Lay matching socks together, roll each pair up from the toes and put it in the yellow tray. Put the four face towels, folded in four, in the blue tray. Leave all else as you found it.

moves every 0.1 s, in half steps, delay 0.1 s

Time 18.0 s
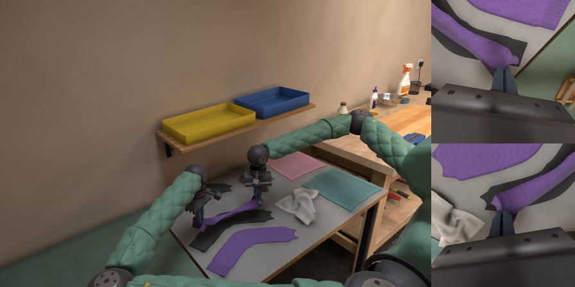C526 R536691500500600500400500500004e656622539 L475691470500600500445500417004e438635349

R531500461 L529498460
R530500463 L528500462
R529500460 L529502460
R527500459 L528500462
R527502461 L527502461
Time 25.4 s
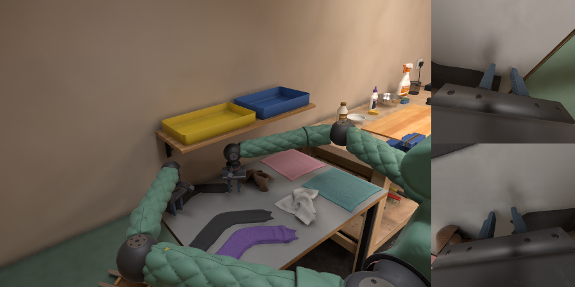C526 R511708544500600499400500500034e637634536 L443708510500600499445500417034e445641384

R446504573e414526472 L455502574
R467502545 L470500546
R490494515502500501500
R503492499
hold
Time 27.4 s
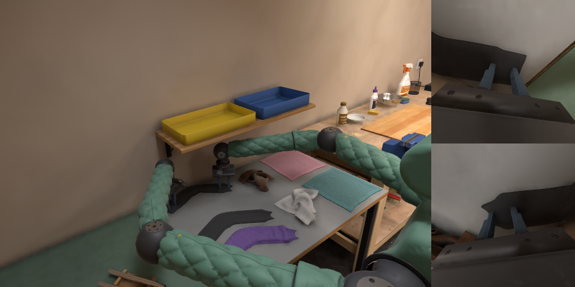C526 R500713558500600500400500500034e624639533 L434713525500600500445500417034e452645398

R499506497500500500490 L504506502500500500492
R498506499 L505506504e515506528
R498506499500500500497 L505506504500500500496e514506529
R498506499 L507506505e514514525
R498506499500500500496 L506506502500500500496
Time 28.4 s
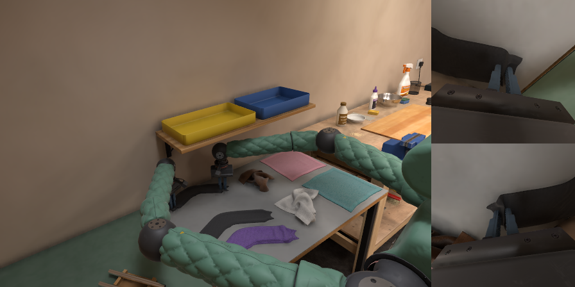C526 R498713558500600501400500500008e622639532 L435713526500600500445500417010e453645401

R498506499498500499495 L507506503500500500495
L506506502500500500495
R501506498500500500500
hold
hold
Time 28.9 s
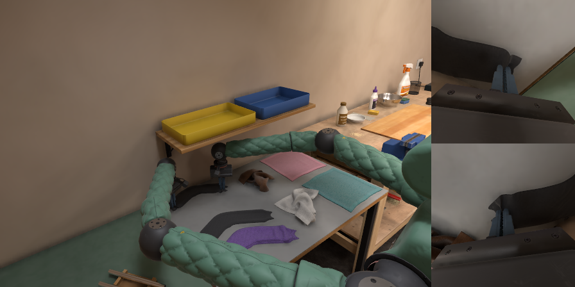C526 R497713558500600500400500501003e620639531 L436713527500600500445500417005e453645401

L504506502500500500490
hold
hold
hold
R507498492 L509496493
R513488484 L515488484
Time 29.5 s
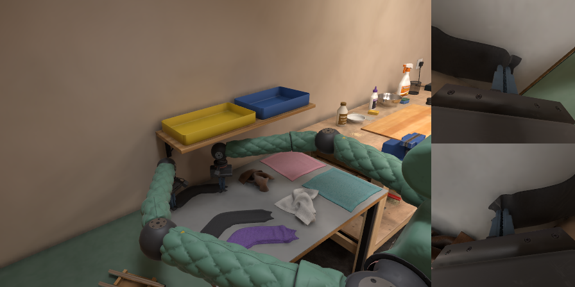C526 R497713558500600500400500501003e620639531 L436713527500600500445500417004e454645401

R517480479 L517480479
R519472480 L516470476
R519472480e500494500 L515468478
R518474477e498492499 L518474477
R527482466 L525484465
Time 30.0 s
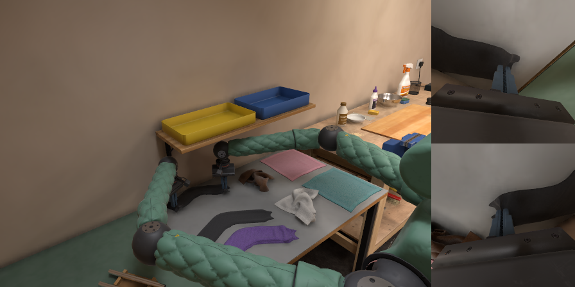C526 R500709553500600500400500500003e625636533 L439709522499600500445500417004e450642395

R538490455 L533490451e486500471
R543494448 L539492442e485502464
R543492446 L541490441e486504464
R544492445 L539492442e487508462
R543492446 L539492442e488506465
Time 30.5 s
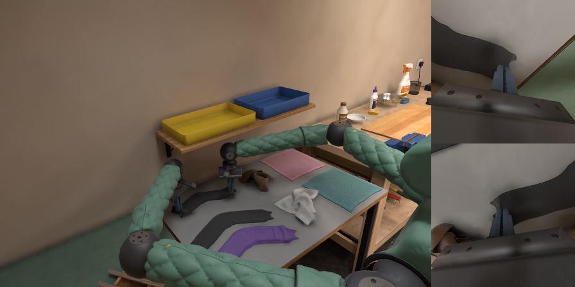C526 R509707542500600501400500500003e635633536 L447707510499600500445500417004e445640383

R542494446 L539494442e489504463
R543494446 L541492441
R544494445 L539492440
R543492446 L538492444
R537488452 L535486452
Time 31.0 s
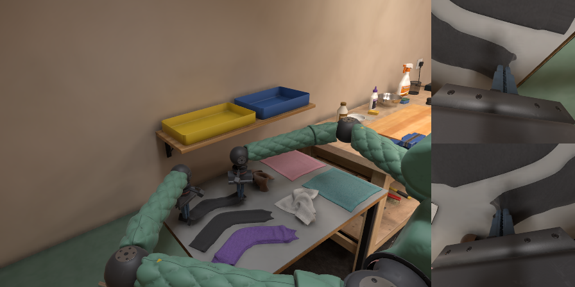C526 R520705527500600501400500500003e645630538 L457705494499600500445500417004e441640369

R532482459e513494501 L530482458e493496480
R530480463e513490501 L527480461
R530478465 L527478461
R530480465 L528478462
R529482466 L527482461
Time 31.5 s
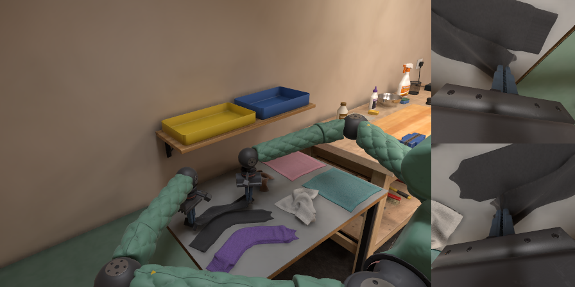C526 R528702516500600500400500500003e652627539 L464702483499600500445500417004e439638359

R526496467 L525496465
R523510470 L521508470
R522518472 L520518472
R524518473 L521518470e498510488
R524518473 L521518470e499504491
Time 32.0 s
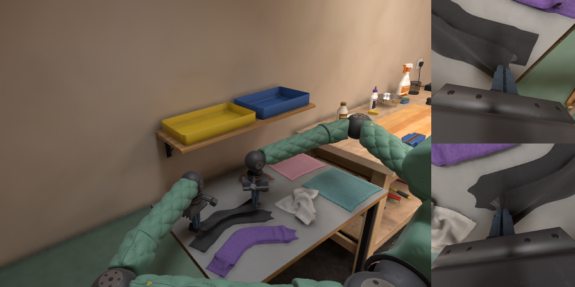C526 R534702508500600500400500500003e655628540 L470702474500600500445500417004e438639352

R522518472e504510502 L520516472e497508492
R516512483e496512500 L514510482
Re496504500
hold
hold
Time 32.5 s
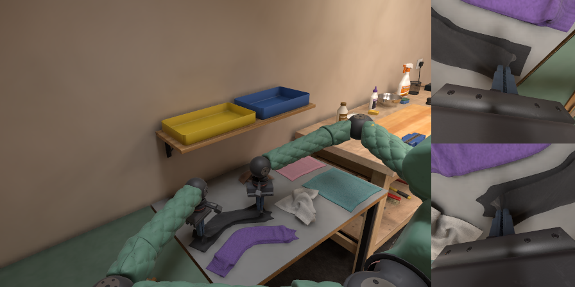C526 R538706503500600500400500500003e657628540 L473706469500600500445500417004e438639348

hold
hold
R503496499 L503496497
R503494499 L503494497
hold
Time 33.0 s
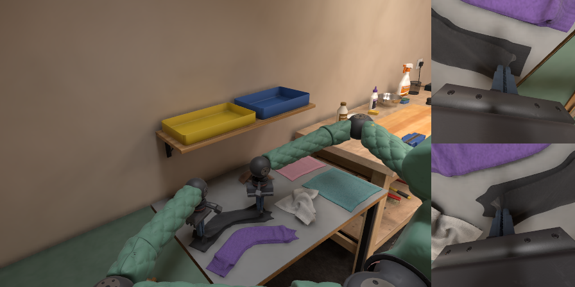C526 R538706503500600500400500500003e657628540 L473706469500600500445500417004e438640348

R503496499
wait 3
R504504495 L504502495
R507510492 L507508494
R507512492 L507512492
R507512492 L509512493
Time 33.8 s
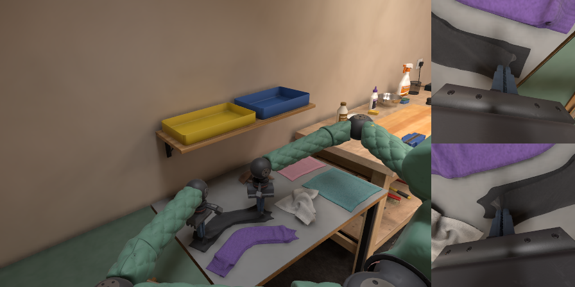C526 R539707502500600500400500501003e657629540 L474707468500600500445500417004e438640347

R506512491 L510512491
R506512491 L508512490
R508512490 L507512492
R507512492 L507510494
R504506495 L506504496
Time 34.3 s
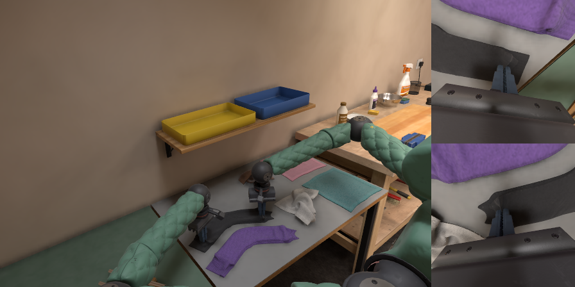C526 R540711500500600500400500500003e657631540 L476711466500600500445500417004e437642346

hold
R503498499 L503498499
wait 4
R507498499500500500510 L500498496500500500510
R511498500500500500515 L499498493500500500514
R511498500 L497496492
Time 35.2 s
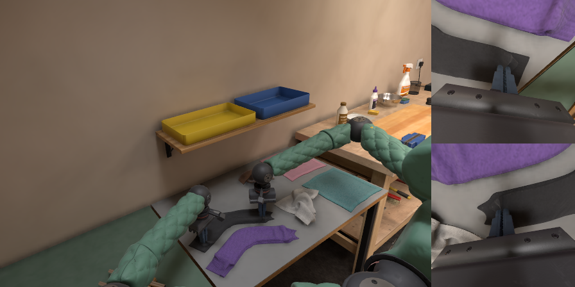C526 R540712500500600500400500500003e657632540 L476712465500600500445500417009e437642346

R512496498500500500508 L497496492500500500509
R512496498 L497496492
R513498501500500500509 L499498491500500500509
R513498501 L497496490
R512498498499500502509 L497496492500500500508
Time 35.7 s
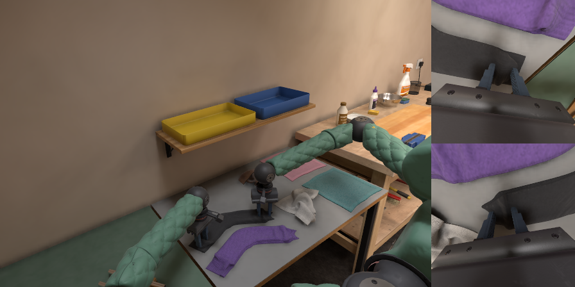C526 R543712500500600500400500500035e660632541 L474712463500600500445500417036e437643343

R512496498 L497496492
R513496499500500500500 L497496492
R513484501 L497482492
R513470499 L496470494
R513462499e507482499 L497462497e500484506
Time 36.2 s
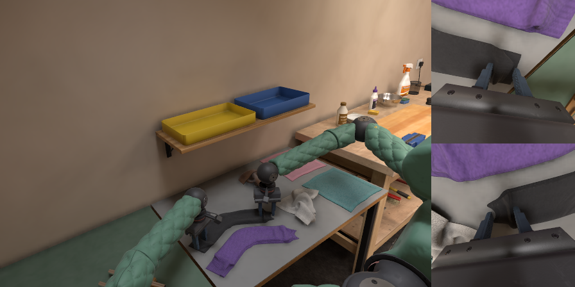C526 R546711500500600500400500500044e663632541 L473711461500600500445500416044e437642340

R513462499 L496462498
R513462501 L494460498
R511464500 L495464496
R509476499 L499476497
hold
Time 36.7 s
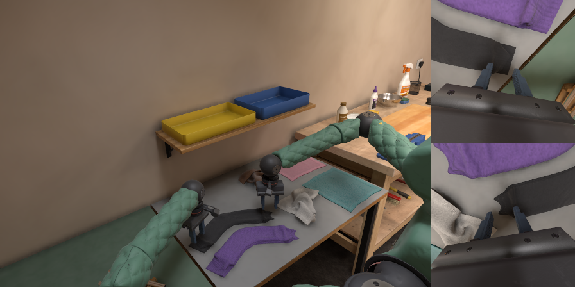C526 R548702500500600500400500500044e666626540 L471702460500600500445500417044e437638339

hold
hold
hold
R526488515500484500500 L528494511500512500500
R549478533500470500500 L552492526500526500500
